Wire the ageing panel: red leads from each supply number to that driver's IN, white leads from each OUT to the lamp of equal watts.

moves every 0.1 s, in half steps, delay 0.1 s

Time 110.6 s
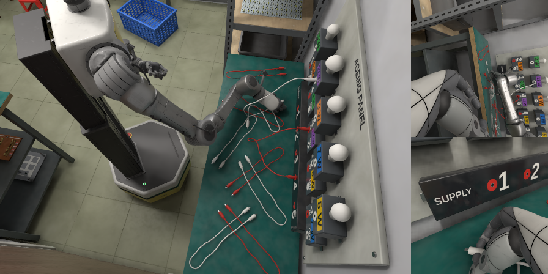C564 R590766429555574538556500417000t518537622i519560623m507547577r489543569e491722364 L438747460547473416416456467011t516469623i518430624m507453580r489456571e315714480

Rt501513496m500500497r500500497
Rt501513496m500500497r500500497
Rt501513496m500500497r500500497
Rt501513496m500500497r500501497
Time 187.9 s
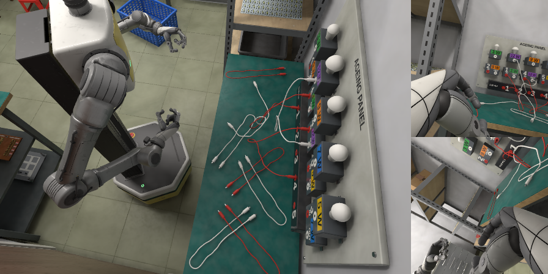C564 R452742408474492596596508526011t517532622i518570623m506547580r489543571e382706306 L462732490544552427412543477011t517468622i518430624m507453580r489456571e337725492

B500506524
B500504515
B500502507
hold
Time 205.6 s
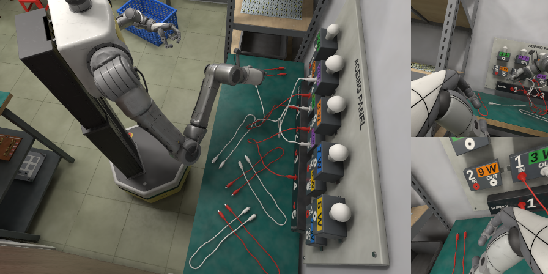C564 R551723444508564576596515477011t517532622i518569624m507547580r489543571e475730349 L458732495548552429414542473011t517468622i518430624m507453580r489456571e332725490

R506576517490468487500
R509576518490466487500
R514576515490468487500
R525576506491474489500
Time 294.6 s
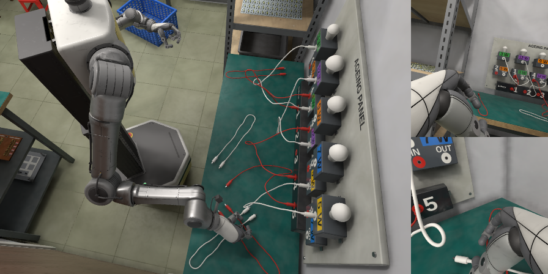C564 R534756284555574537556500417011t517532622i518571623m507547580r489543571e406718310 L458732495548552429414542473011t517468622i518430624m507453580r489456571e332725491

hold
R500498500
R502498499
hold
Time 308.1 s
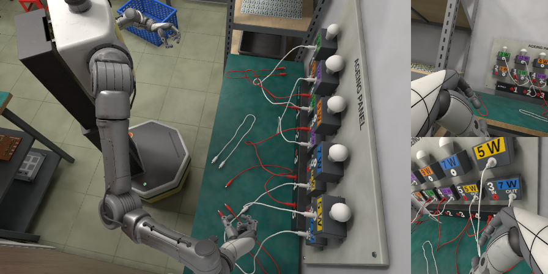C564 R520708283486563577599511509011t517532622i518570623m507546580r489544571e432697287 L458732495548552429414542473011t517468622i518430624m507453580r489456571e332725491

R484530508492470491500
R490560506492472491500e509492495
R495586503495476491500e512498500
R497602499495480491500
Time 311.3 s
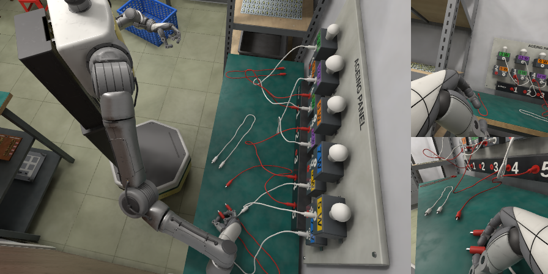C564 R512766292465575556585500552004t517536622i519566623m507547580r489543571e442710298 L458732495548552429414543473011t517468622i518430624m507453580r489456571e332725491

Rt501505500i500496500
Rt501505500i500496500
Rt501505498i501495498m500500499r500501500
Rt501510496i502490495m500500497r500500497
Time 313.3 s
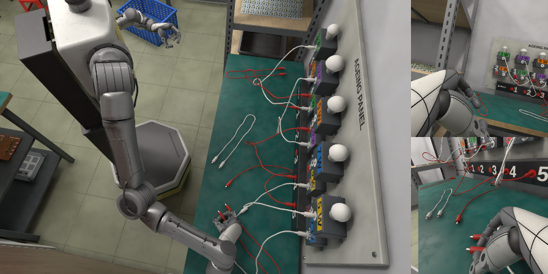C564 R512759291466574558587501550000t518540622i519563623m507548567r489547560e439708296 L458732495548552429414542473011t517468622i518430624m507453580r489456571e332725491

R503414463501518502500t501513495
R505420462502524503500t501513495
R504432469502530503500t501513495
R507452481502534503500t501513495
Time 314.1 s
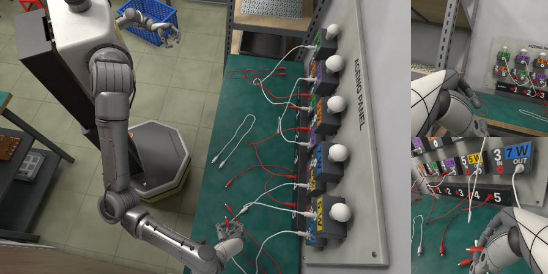C564 R517736281491571570600505507000t518540622i519563623m507548567r489547560e425705293 L458732495548552429414542473011t517468622i518430624m507453580r489456571e332725491

R508480497502538503500t501513495
R508480497502538503500t501513495
R506482499503538505500t501513495
R506482499503538505500t501513495
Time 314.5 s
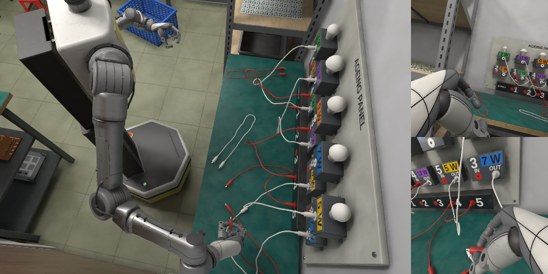C564 R519733280507570571598508482000t518540622i519563623m507548567r489547560e419707295 L458732495548552429414542473011t517468622i518430624m507453580r489456571e332725491

R509480499502538503500t501513495
R509480499502538503500t501513495
R509480499502538503500t501513495
R509480499502538503500t501513495
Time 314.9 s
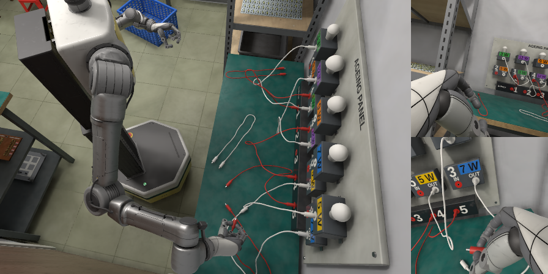C564 R522728279527569567587513452000t518540622i519563623m507548567r489547560e411711300 L458732495548552429414543473011t517468622i518430624m507453580r489456571e332725491

R507480500503538505500t501513495
R508480502503536505500t501513495
R510480501502536503500t501513495
R510480501502538503500t501513495e514530527
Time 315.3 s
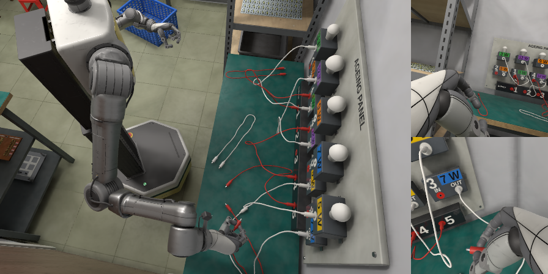C564 R525724278543569558569517430000t518540622i519563623m507548567r489547560e410715305 L458732495548552429414543473011t517468622i518430624m507453580r489456571e332725491

R510480501503538505500t501513495e520532528
R511480503503538505500t501513495
R511480503501538506500t501513495
R511480503501536506500t501513495
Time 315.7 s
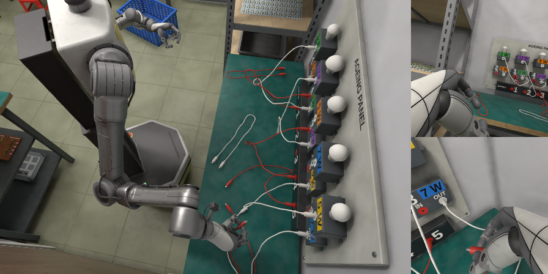C564 R527720278555570545545520413000t518540622i519563623m507548567r489547560e415721310 L458732495548552429414542473011t517468622i518430624m507453580r489456571e332725491

R510480501502536503500t501513495
R511480503502538503500t501513495
R513482502501538506500t501513495
R521482503501536506500t501513495
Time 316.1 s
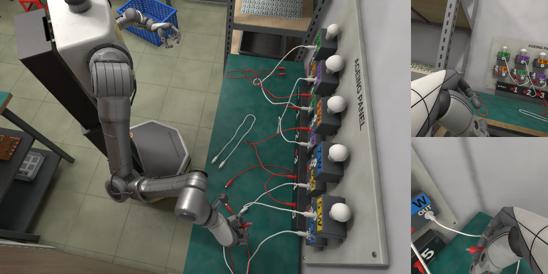C564 R530716277564571529518523404000t518540622i519563623m507548567r489547560e425725314 L458732495548552429414542473011t517468622i518430624m507453580r489456571e332725491

R532482506503532505500t501513495
R556480510503528505500t501513495
R577480514500524504500t501513495
R591486519500520504500t501513495e605484503
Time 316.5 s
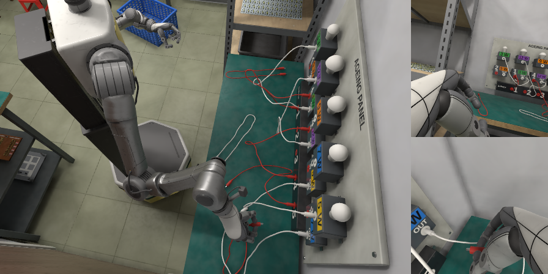C564 R542712278567573516496525403000t518540622i519563623m507548567r489547560e443725316 L458732495548552429414542473011t517468622i518430624m507453580r489456571e332725491

R595492524502518503500t501513495e601482508
R588502528501516502500t501513495e587486519
R576510531498512501500t501513495e572492526
R567516532498510501500t501513495e560494529
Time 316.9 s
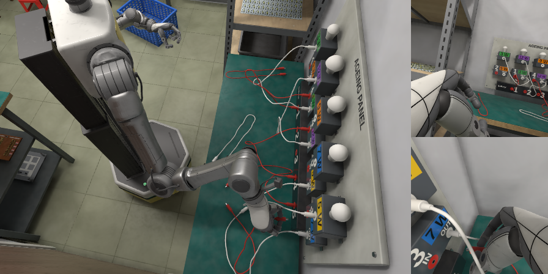C564 R562713283567574508484525405000t518540622i519563623m507548567r489547560e463722319 L458732495548552429414542473011t517468622i518430624m507453580r489456571e332725491

R558518530500510500500t501513495e552496527
R542514523500508500500t501513495e536496520
R523508514500504500500t501513495
R509502506t501513495
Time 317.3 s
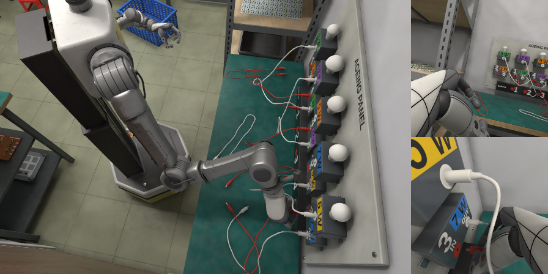C564 R571716287567574505479525406000t518540622i519563623m507548567r489547560e470721323 L458732495548552429414542473011t517468622i518430624m507453580r489456571e332725490

Rt501513495
Rt501513495
Rt501513495
Rt501513495
R500498500500504500500t501513495
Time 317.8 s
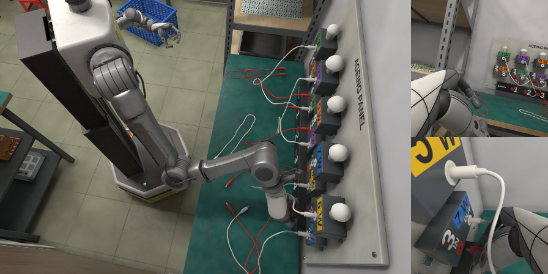C564 R572717288567574505479525406000t518540622i519563623m507548567r489547560e471721324 L458732495548552429414542473011t517468622i518430624m507453580r489456571e332725490

R503498501501506497500t501513495
R506498501500506496500t501513495
R507498500499506498500t501513495
R509498499t501513495
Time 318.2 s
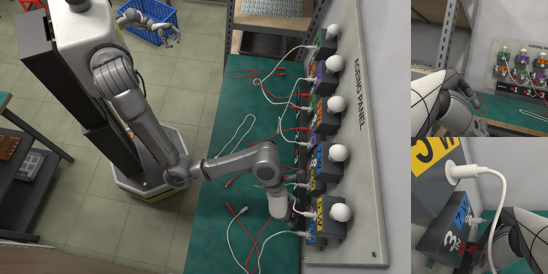C564 R574717288568573502475526407000t518540622i519563623m507548567r489547560e473721325 L458732495548552429414542473011t517468622i518430624m507453580r489456571e332725491

R509498499t501513495
R506498499499500498500t501513495
R504496500t501513495
Rt501513495
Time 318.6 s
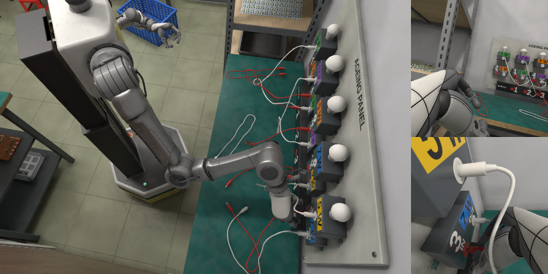C564 R576717287568573501475526407000t518540622i519563623m507548567r489547560e474721325 L458732495548552429414542473011t517468622i518430624m507453580r489456571e332725491

Rt501513495
Rt501513495
Rt501513495
Rt502517493i504483492m500500501
Rt503528486i506473483m500500502r500499501
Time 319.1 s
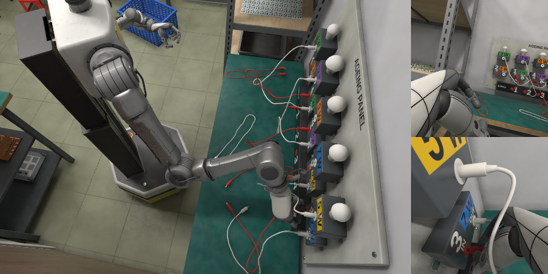C564 R576717287568573501475525407000t518540622i519563623m507548567r489547560e475720325 L458732495548552429414542473011t517468622i518430624m507453580r489456571e332725491

Rt505535479i506467475m500500501
Rt505535479i498469476
R500498500t505535478i505465472m500500499r500501499
R504496500t505534479i508464471
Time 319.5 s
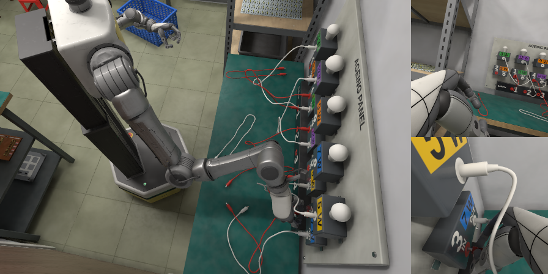C564 R576717287568573501475525407000t519546620i519567627m507548569r489546561e475720325 L458732495548552429414542473011t517468622i518430624m507453580r489456571e332725491

R510498496t504531482i508461469
R511498498t503526485i508467474
R512496500t503526484
R509496499t499495504i500498501m499499512r500496511
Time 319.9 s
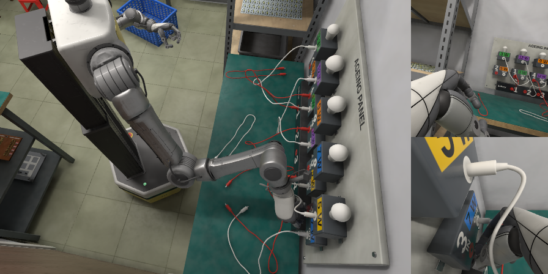C564 R579717287568573501475526407000t520551619i519561623m507548568r489547560e477719325 L458732495548552429414542473011t517468622i518430624m507453580r489456571e332725490

R506496499t499498503i500496501
Ri500496501
Rt500501502i501494499
Rt500502499i501493496m500500501
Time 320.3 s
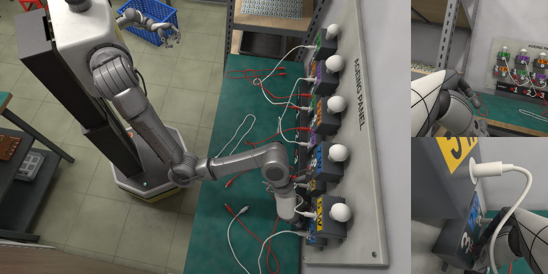C564 R579716287568573501475525407000t519548622i519560626m506547579r489543571e478719326 L458732495548552429414542473011t517468622i518430624m507453580r489456571e332725491

Rt502517492i505479487m500500498r500501498
Rt504529482i508469476m500500496r501500497
R498498501t505533478i509465470
Rt505533477m500500497r500500497
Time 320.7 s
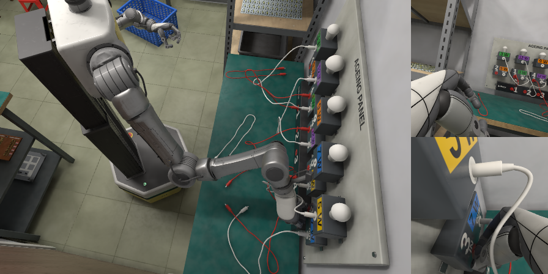C564 R579717286568573501474525407000t520550621i519559625m507547577r489543569e477719325 L458732495548552429414542473011t517468622i518430624m507453580r489456571e332725491

Rt505532477m500500497r500500497
Rt505532477m500500497r500500497
Rt505532477i509465471m500500497r500501497
Rt504530479i508467473m500500497r500501497
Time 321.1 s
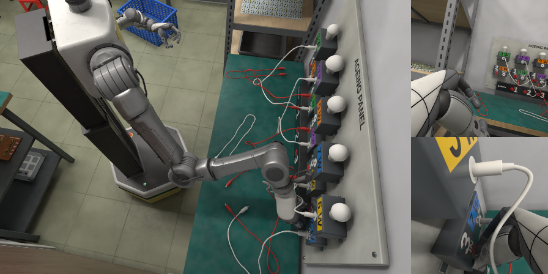C564 R579717286568573501475526407000t520550621i519559624m507547573r489543565e477719325 L458732495548552429414542473011t517468622i518430624m507453580r489456571e332725491

R492496503t503526484i507470479m500500497r500501497
R483494503t503521488i506474483m500500497r500501497
R463490502t502518490i505478486m500501497
R442484498t501516492i504480488r500501498
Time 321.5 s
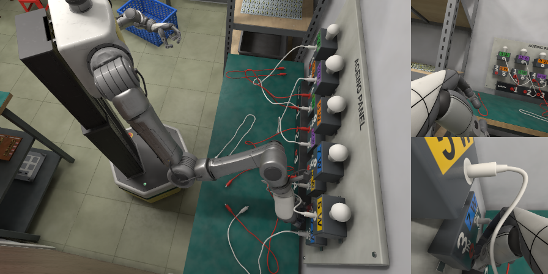C564 R576716287568573501475525407000t520550621i519559624m507547569r489545561e475720325 L458732495548552429414542473011t517468622i518430624m507453580r489456571e332725490

R421476495t501515493i504481489r500501499
R411472494t502514493i504482490r500501499e446516484
R407480494t500506496i502488493m500500502r500500502e438516484
R406490497t498493499i500501497m500500505r500499506e434520492
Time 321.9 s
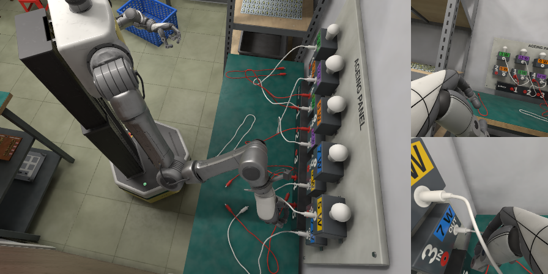C564 R558712285569573501475525407000t519549621i519559625m507548568r489546560e463724323 L458732495548552429414542473011t517468622i518430624m507453580r489456571e332725491

R409502502t497484501i499510499m500498509r500499508e432522500
R415510503t497484501i499511499m500499510r500500507e432522504
R437510501i499509501r500499506e448516504
R462506503m500500502
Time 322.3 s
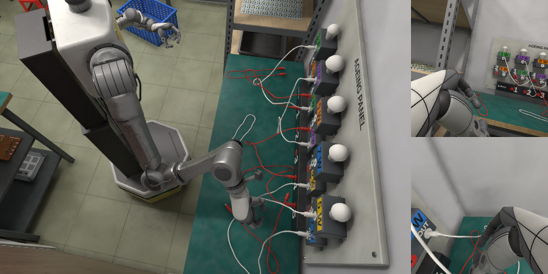C564 R542713285569573501475525407007t517535622i518568623m507546578r489545569e451728323 L458732495548552429414542473011t517468622i518430624m507453580r489456571e332725491

R482502502m500500501
Rm500500501
hold
R498498501
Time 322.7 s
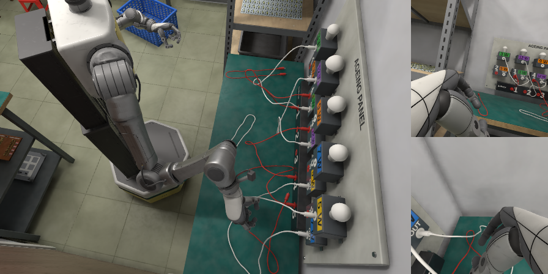C564 R539714286568573501475525407011t517532622i518570624m507547580r489544571e447729324 L458732495548552429414542473011t517468622i518430624m507453580r489456571e332725491

hold
hold
R496498500
hold
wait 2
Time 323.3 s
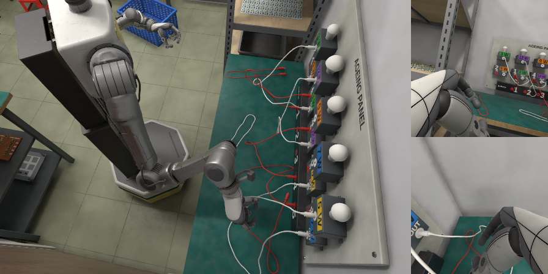C564 R539714285568573501475525407011t517532622i518570624m507547580r489544571e447729324 L458732495548552429414542473011t517468622i518430624m507453580r489456571e332725491

R498510497497498499500
R501526490494494499500
R503548482489488497500
R505564478483482496500e431506503
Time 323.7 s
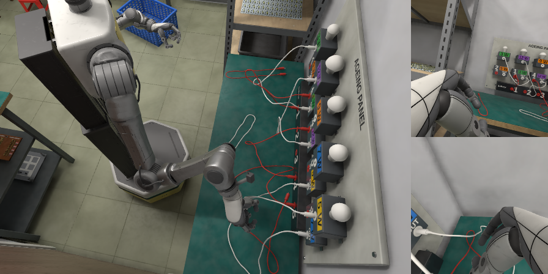C564 R539718284569573501478523405011t517532622i518570624m507547580r489544571e444730324 L458732495548552429414542473011t517468622i518430624m507453580r489456571e332725491

R507556484480478494500e431502498
R506538491477476493500
R508522502475474494500
R510508508475474494500
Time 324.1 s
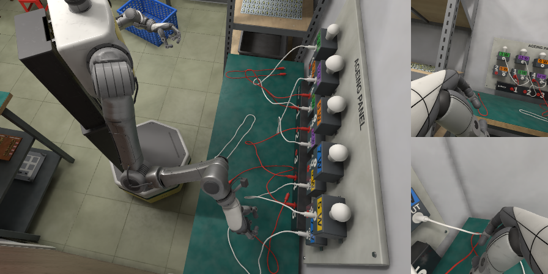C564 R542729281571571502497506400011t517532622i518570624m507547580r489544571e429731323 L458732495548552429414542473011t517468622i518430624m507453580r489456571e332725491

R511502510475472494500
R510502508474472492500
R510502508476472491500
R510502508477474493500e466486483
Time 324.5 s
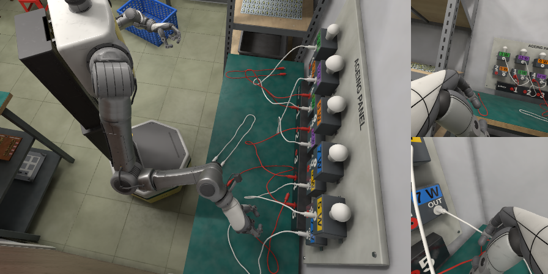C564 R544730283573568504518487402011t517532622i518570624m507547580r489544571e421729321 L458732495548552429414542473011t517468622i518430624m507453580r489456571e332725491

R510500508475474494500
R510502508475472494500
R511502510477472493500
R511502510475472494500
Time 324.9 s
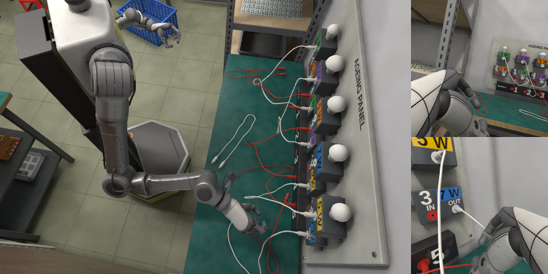C564 R547731284574567506534471411011t517532622i518570624m507547580r489544571e417726318 L458732495548552429414542473011t517468622i518430624m507453580r489456571e332725491

R510502508475474494500
R510502508477474493500
R510502508477472493500
R510502508475472494500
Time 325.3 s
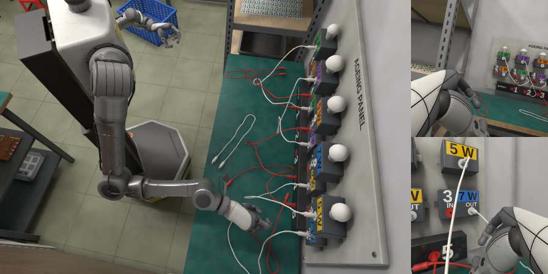C564 R550731287576565510550452428011t517532622i518570624m507547580r489544571e414723315 L458732495548552429414542473011t517468622i518430624m507453580r489456571e332725491

R510502508475474494500
R510502508477474493500
R511502507477472493500
R512502509476474496500
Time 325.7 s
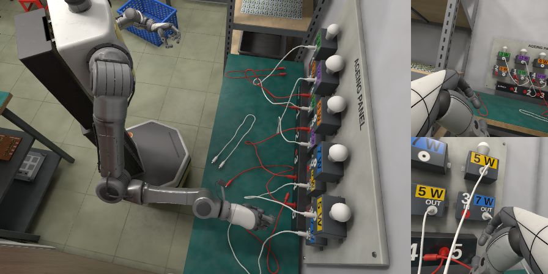C564 R552732288576564513559439447011t517532622i518570624m507547580r489544571e414722312 L458732495548552429414542473011t517468622i518430624m507453580r489456571e332725491

R515502512478476495500
R518502517481478495500
R526504526489486497500
R532506537494492499500
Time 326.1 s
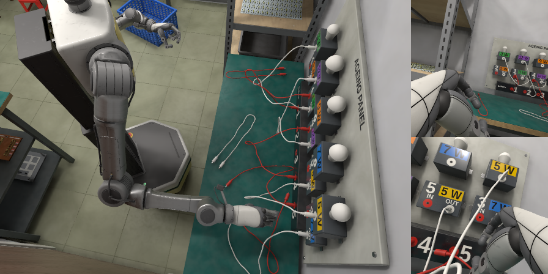C564 R556733291576564515565431468011t517532622i518570624m507547580r489544571e417720309 L458732495548552429414542473011t517468622i518430624m507453580r489456571e332725491

R536506543
R535506542
R525504534
R515500521
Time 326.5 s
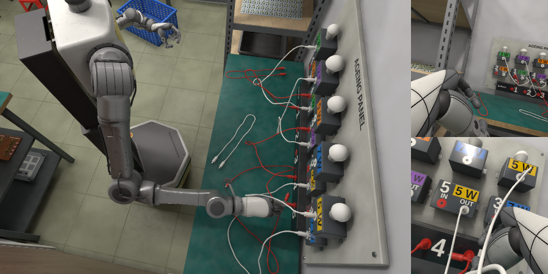C564 R564735301576563516565430471011t517532622i518570624m507547580r489544571e425724313 L458732495548552429414542473011t517468622i518430624m507453580r489456571e332725491

hold
R499498503
R498498501
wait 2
R502502503498500501500
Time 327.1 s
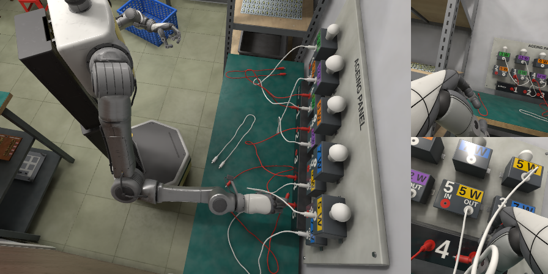C564 R565735302576563516565430471011t517532622i518570624m507547580r489544571e426724313 L458732495548552429414542473011t517468622i518430624m507453580r489456571e332725491

R508506505
R517512508499498506500
R523516514500498507500
R525520513499498506500
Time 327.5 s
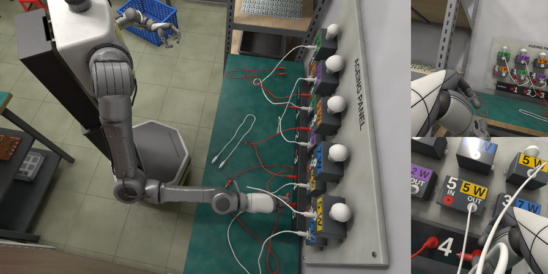C564 R568737303574566516567431472011t517532622i518570624m507547580r489544571e428724313 L458732495548552429414542473011t517468622i518430624m507453580r489456571e332725491

R523520511499498506500
R520518506
R517516504499500503500
R511510503
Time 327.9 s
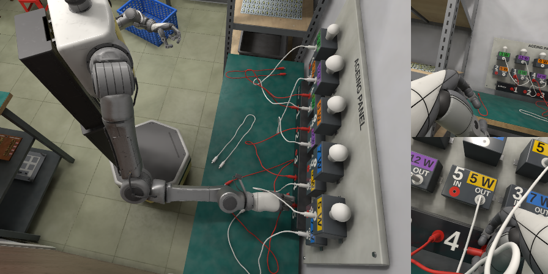C564 R574743305571568517570434473011t517532622i518570624m507547580r489544571e435724313 L458732495548552429414542473011t517468622i518430624m507453580r489456571e332725491

R506504501t500500501
hold
R500500500
Rt500502500i500498500
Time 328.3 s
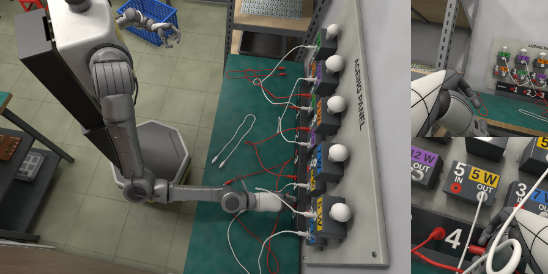C564 R574744305571569517570434473010t517532622i518570624m507547580r489544571e436724313 L458732495548552429414542473011t517468622i518430624m507453580r489456571e332725491

Rt501505500i501495500
Rt501506500i500495500
Rt501505500i500495500
Rt501506500i500495500
